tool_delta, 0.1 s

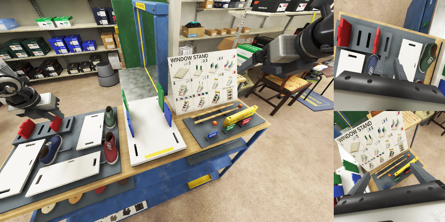R 282 157 343, 0 73 68, 100 0 0, 110. L -454 355 337, -11 94 32, 94 0 33, 24. Base. Camera 1338, 0 69 72, 100 0 0

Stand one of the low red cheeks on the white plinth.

R500500500 L514460512500500500500 B500500500
